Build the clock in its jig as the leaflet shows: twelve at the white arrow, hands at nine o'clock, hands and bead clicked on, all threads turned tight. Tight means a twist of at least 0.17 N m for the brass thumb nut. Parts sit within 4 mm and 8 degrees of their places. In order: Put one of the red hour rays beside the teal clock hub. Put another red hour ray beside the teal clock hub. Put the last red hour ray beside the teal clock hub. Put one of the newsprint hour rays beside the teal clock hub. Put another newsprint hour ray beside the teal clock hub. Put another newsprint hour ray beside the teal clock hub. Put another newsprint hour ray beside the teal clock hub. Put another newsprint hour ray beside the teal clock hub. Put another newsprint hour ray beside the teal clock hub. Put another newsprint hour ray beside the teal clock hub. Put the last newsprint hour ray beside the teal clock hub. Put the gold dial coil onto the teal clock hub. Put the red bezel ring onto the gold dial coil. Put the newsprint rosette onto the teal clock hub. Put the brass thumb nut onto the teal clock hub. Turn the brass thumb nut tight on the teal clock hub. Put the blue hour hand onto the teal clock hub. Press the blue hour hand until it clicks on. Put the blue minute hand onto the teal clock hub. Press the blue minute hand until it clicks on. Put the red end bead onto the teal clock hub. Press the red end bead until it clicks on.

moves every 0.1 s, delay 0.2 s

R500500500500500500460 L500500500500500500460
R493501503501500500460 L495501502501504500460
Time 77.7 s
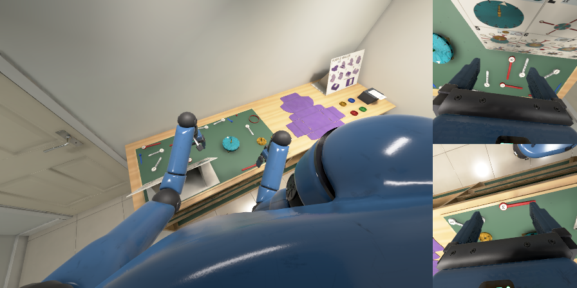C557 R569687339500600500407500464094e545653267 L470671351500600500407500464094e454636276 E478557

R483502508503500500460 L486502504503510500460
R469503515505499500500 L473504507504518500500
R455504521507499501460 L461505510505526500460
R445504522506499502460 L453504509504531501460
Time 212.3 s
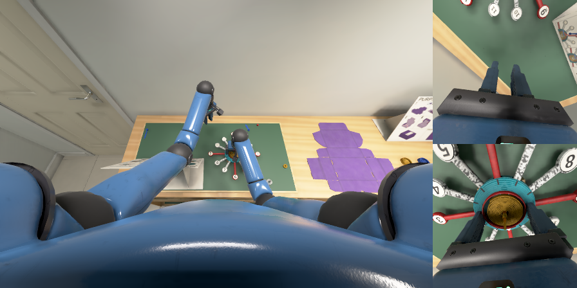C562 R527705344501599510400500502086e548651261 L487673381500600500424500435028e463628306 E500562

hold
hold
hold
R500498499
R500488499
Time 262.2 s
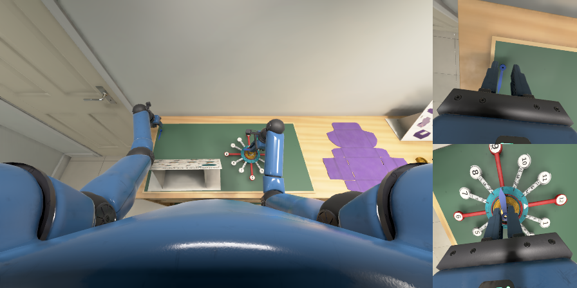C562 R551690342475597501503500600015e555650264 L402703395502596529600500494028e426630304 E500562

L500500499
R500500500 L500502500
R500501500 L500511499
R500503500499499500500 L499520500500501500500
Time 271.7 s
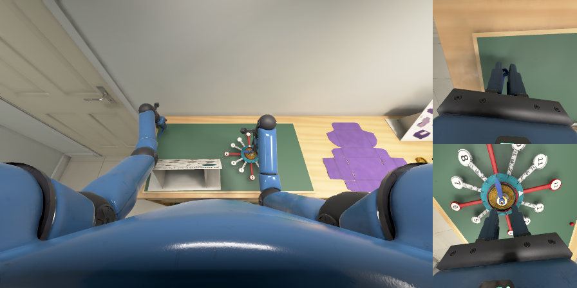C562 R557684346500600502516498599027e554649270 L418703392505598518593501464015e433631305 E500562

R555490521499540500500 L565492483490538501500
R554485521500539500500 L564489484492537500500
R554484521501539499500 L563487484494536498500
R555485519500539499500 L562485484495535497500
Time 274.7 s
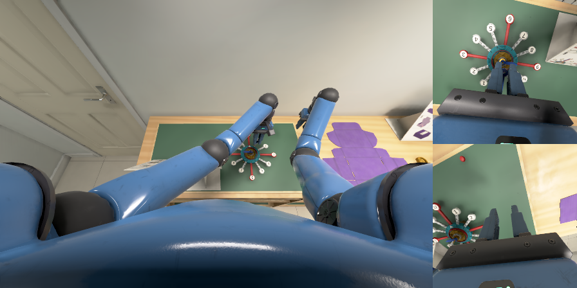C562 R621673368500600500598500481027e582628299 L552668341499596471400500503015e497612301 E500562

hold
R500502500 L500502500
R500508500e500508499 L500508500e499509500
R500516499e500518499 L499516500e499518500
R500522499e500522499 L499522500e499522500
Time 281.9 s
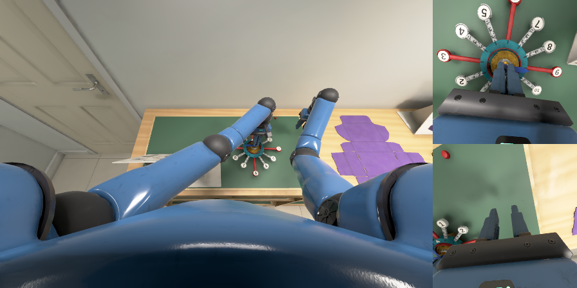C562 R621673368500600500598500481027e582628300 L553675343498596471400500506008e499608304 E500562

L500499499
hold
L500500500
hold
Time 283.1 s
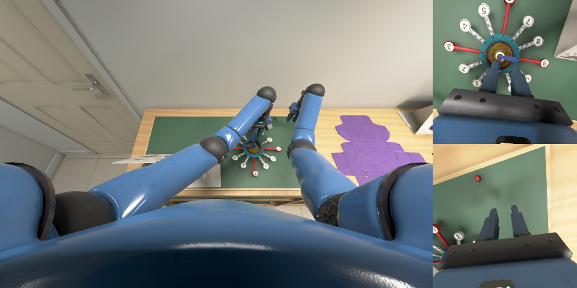C562 R610676386500599511600501491027e579624306 L548662348499597475400499502028e496611303 E500562

R481513531511496500500 L461480545510490500500
R491518516507498500500 L460477542509490499500
R497518505 L460475540509490499500
R500511500 L457476537509490499500
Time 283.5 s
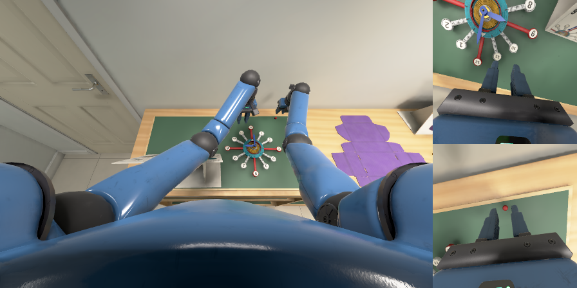C562 R600680403500596528600500499027e575620311 L531653367501599489401500487028e488612308 E500562

R500503500 L455476536508490499500
L455473535508491498500
L458469533509491498500
L462471528508492499500
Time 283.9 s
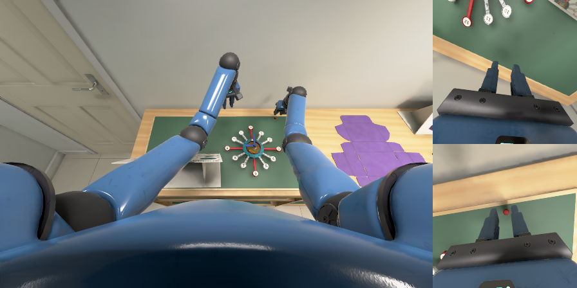C562 R600684404500595530600500499027e574620311 L512642384504600502404505473028e478612315 E500562

L467476523507493499500
L475490513504495500500
L482504505501497501500
L490512501
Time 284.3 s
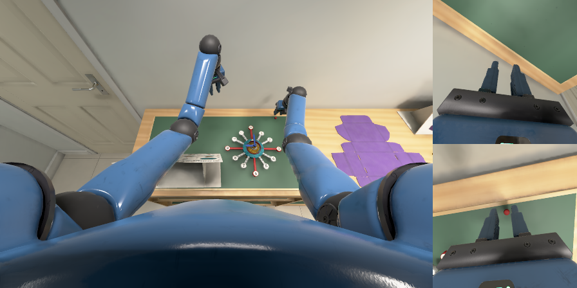C562 R600684404500595530600500499027e574620311 L496631397506599514408511462028e469609320 E500562

L497514499500499500500
L500509499
hold
hold
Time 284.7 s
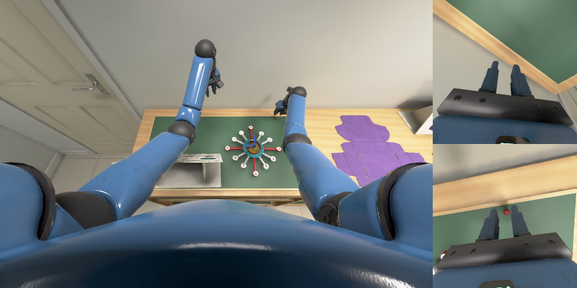C562 R600684404500595530600500499027e574620311 L493636397505599514409510460028e468611319 E500562

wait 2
R500510500
R501521500
R501522500
R500518500
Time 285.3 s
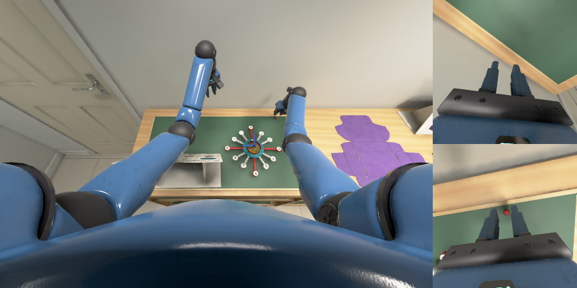C562 R600687404500596530600500499027e575619312 L493636397505599514409510460028e468611319 E500562

R500511499
R500502500500501499500
hold
R499499500500500500500
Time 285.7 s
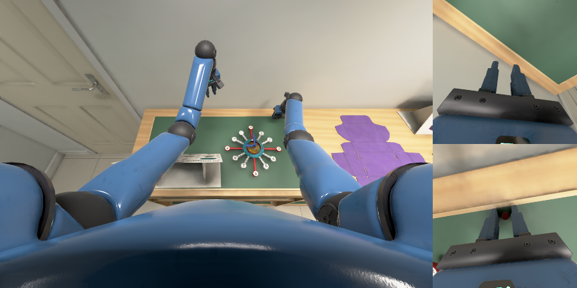C562 R600694404500595530600500500027e575617313 L493636397505599514409510460028e467611319 E500562

hold
R500500500500500500472
hold
R500499499
R500499499
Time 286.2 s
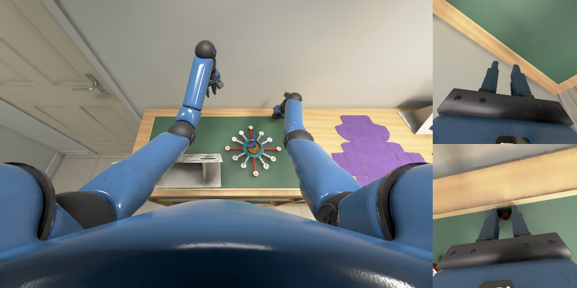C562 R600694404501596530600500499027e575617313 L493636397505599514409510460028e467611319 E500562

hold
hold
R500498500
R500488500
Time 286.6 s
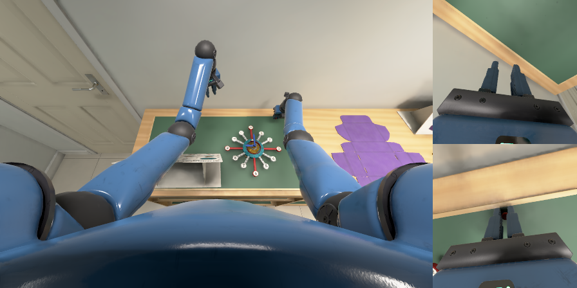C562 R600694404501596530600500499014e575618313 L493636397505599514409510460028e468611319 E500562

R499478498499499500500
R492475489497498500500
R483477478494496500500
R472484465491493500500
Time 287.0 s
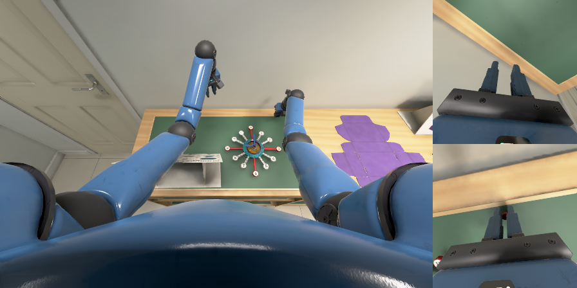C562 R599687403500596529600500500014e574619312 L493636397505599514409510460028e467611319 E500562

R464490455490491499500
R461488451493491499500
R462483452496492500500
R463483451497492501500
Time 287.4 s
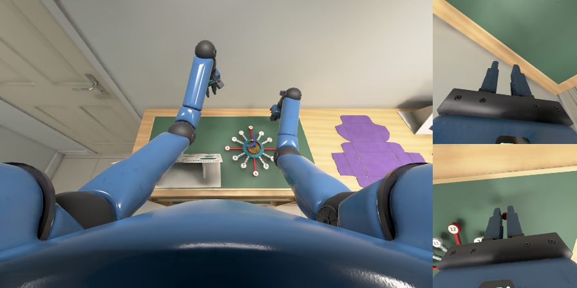C562 R586680387499598518599499510014e568630302 L493636397505599514409510460028e467611319 E500562

R463485451498491501500
R463484453502491501500
R462481455505491502500
R464479457507491503500
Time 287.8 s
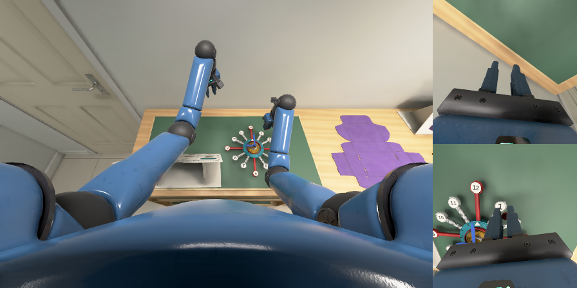C562 R568672364496598517597499524014e558644281 L493636397505599514409510460028e467611319 E500562

R467481461509492503500
R475492467507494502500
R483505475503495502500
R491513486
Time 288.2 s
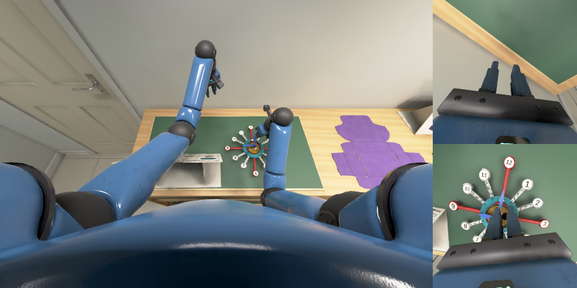C562 R554665348491596528594498535014e554650264 L493636397505599514409510460028e468611319 E500562

R497515495
R500509499
hold
R500500499
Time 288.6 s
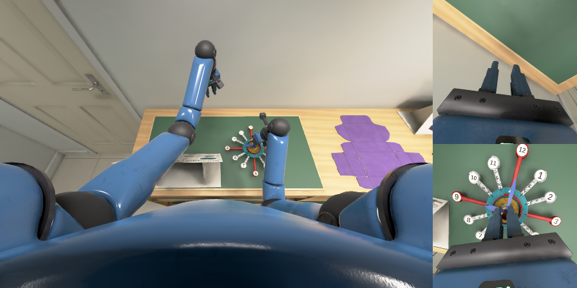C562 R552670344489595528593500538014e553651258 L493636397505599514409510460028e467611319 E500562

hold
hold
hold
R501501501
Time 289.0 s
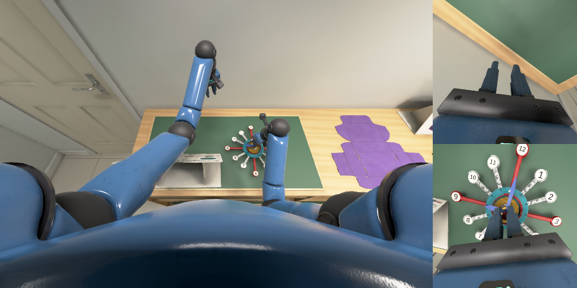C562 R552670344489595528593500538014e553651257 L493636397505599514409510460028e468611319 E500562

R501503502
R501505501
R500506500
R500506500
R500505500
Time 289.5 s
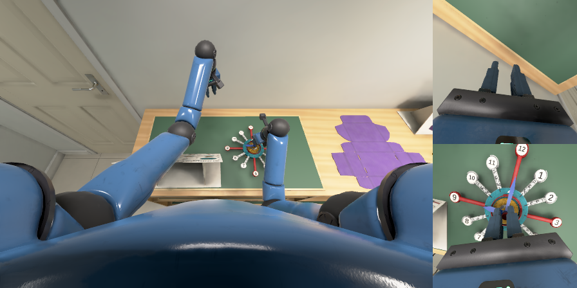C562 R552671344489595528593500538014e553651257 L493636397505599514409510460028e468611319 E500562

hold
R500504500499500500500
hold
hold
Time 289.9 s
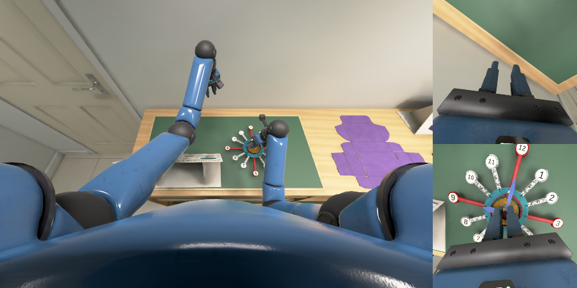C562 R552672345489595528593499538014e553651257 L493636397505599515409510460028e468611320 E500562

R499501499
R499498499
hold
hold
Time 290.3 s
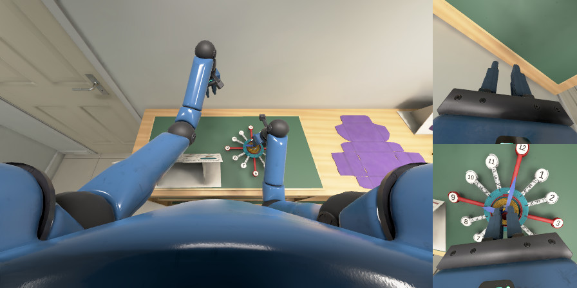C562 R552672344489596527593500538014e553651257 L493636397505599514409510460028e468611319 E500562

R499501500
R499503500
R500503500
R500503500
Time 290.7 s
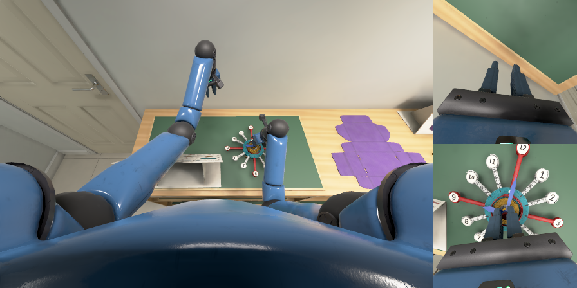C562 R552672344489596527593500538014e553651257 L493636397505599514409510460028e468611319 E500562

R500503500
hold
hold
R500500500500500500510
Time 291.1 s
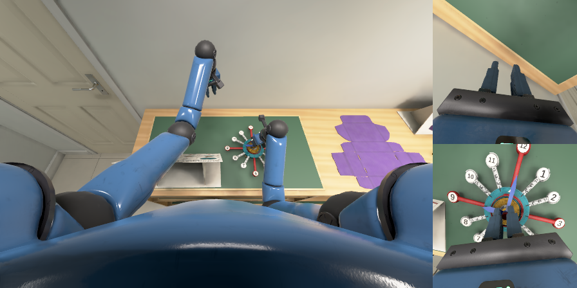C562 R552673344489596527593500538014e553651256 L493636397505599514409510460028e468611319 E500562

R500500500500500500509
hold
hold
R500499500
R501496498498500499500
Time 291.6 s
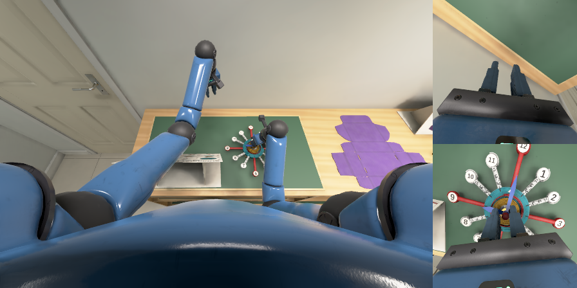C562 R552673344489596527593500538024e553651256 L493636397505599514409510460028e468611319 E500562

R502493496496500498500
R501493496495500498500
R501494496496500498500
R501497498498500499500
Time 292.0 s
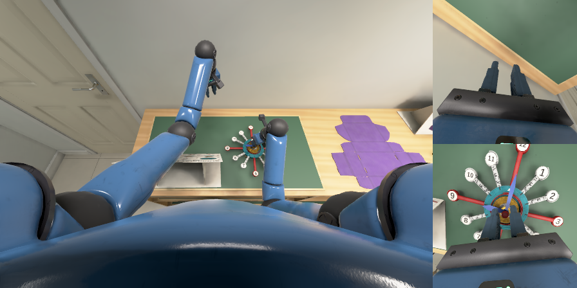C562 R552672343490596524593500538023e553651258 L493636397505599514409510460028e468611319 E500562

R500499499499500500500
hold
hold
R500500500500500500484
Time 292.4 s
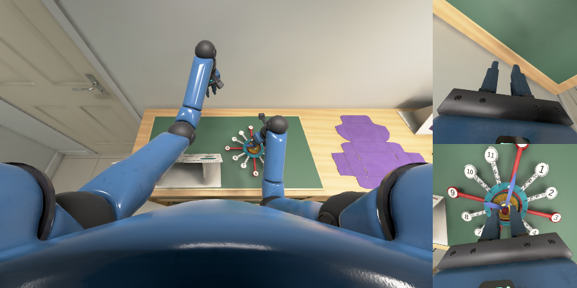C562 R552670342492598521593500538023e553651260 L493636397505599514409510460028e468611319 E500562

hold
hold
hold
hold
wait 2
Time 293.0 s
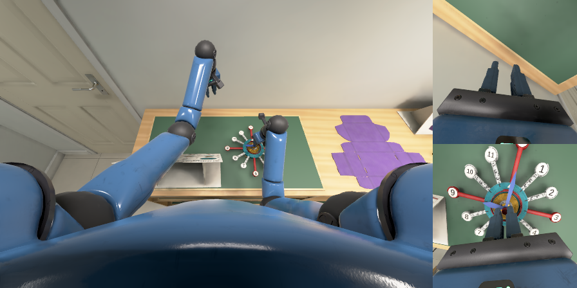C562 R552670342492598520593500538004e553651260 L493636397505599514409510460028e468611319 E500562

R500502500
R500504500
R500504499
R500503499
R500501500
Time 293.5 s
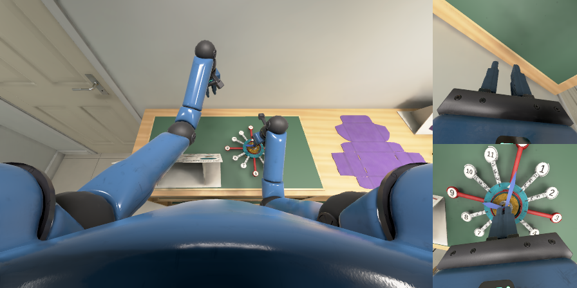C562 R552671342492598520593500538003e553651260 L493636397505599514409510460028e468611319 E500562

hold
hold
R500505500
R500509500
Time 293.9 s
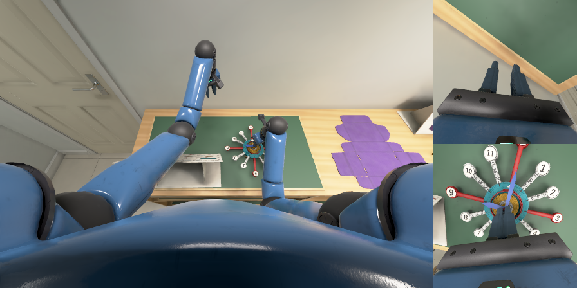C562 R552672342492598521593500538003e553651259 L493636397505599515409510460028e468611319 E500562

R500512500
R500514501
R500515500
R500514500
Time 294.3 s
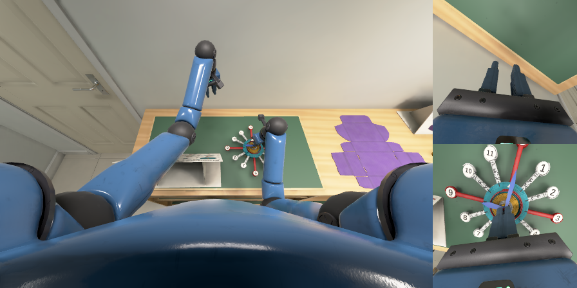C562 R553672343492597522593499538003e553651260 L493636397505599515409510460028e468611320 E500562

R500510500
R500505500
R500502500
R500500500
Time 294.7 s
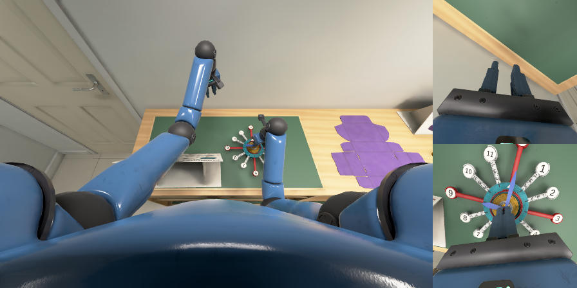C562 R553672343492597522593499538003e553651259 L493636397505599515409510460028e468611320 E500562

R500499500
hold
R500500500
hold
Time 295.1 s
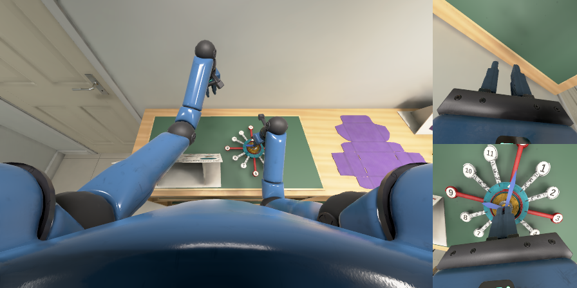C562 R552672342492598520593500538003e553651259 L493636397505599514409510460028e468611319 E500562

R500499500500500500527
R500492501
R501485502501500500500
R505480505505502500500
R511480507508504499500
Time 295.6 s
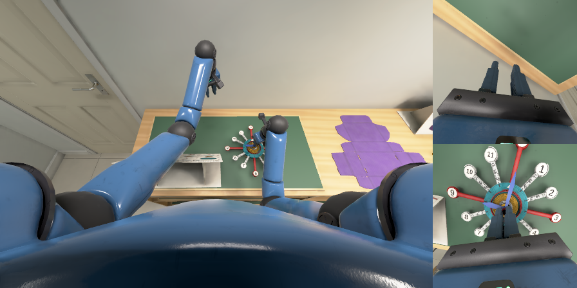C562 R552670343492597521593500538014e553651260 L493636397505599514409510460028e467611319 E500562

R523488500508508498500
R536496490506512497500
R547496483503515497500
R553491480501516497500
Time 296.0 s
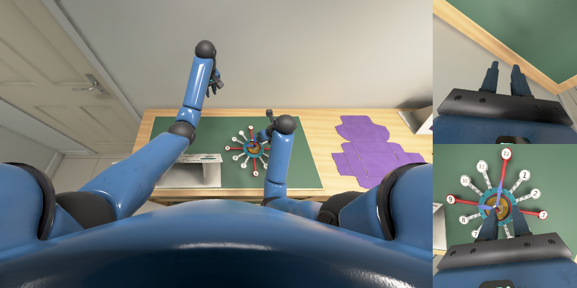C562 R560663343496595531596494529030e554651260 L493636397505599514409510460028e468611319 E500562

R554487478501517496500
R553484479503517495500
R546484482505515495500
R538485485505512496500
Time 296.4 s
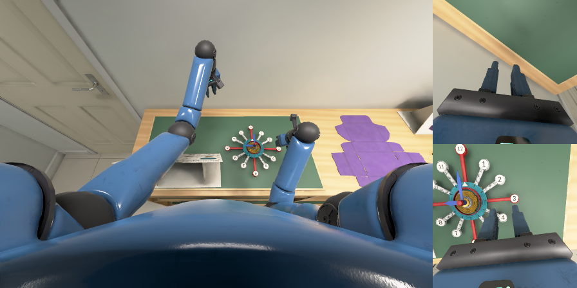C562 R583659334509594534599489504030e555652255 L493636397505599514409510460028e467611319 E500562

R527488489504509497500
R517491494502506497500
R508496497501503498500
hold
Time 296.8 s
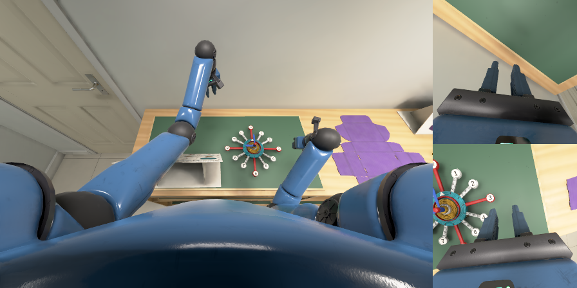C562 R598653328519591538598484487030e556652253 L493636397505599514409510460028e467611319 E500562

hold
hold
hold
hold
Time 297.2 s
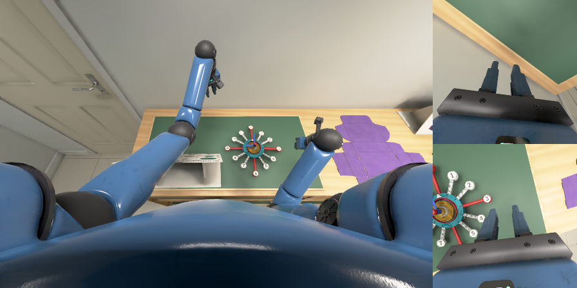C562 R599652328521590538597483485030e556652253 L493636397505599514409510460028e468611319 E500562

hold
hold
hold
hold
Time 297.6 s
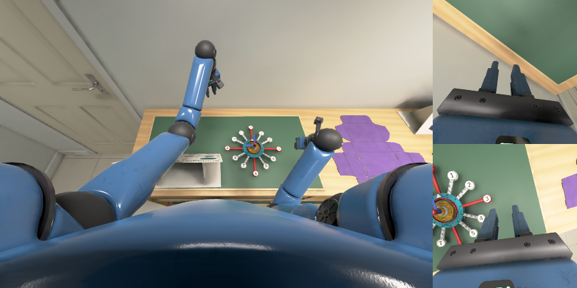C562 R599652328521590538597483485030e556652253 L493636397505599514409510460028e467611319 E500562

hold
hold
hold
hold
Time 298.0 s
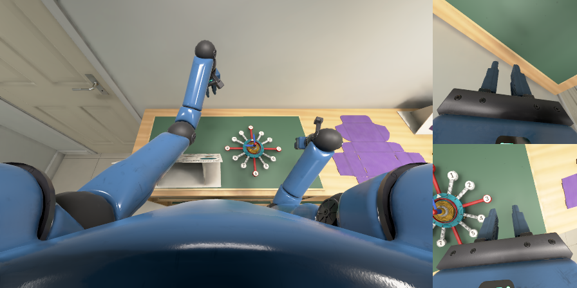C562 R599652328521590538597483485030e556652253 L493636397505599514409510460028e467611319 E500562

done
